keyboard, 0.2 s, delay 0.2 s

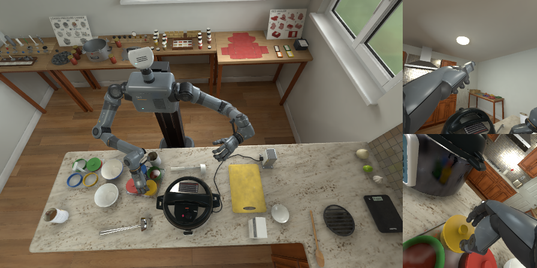R -371 1161 315, 0 100 1, 28 1 -96, 44, tips 17 16 123, 26 76 125, 6 77 124, -15 77 121. L 45 831 391, -87 41 -27, 8 66 74, 0, tips 67 -95 80, 27 -81 105, 6 -85 111, -16 -79 106. Base. Camera 1272, -1 86 51, 100 1 0

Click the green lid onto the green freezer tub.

R> a36 r15 w17 i6 e2 x1
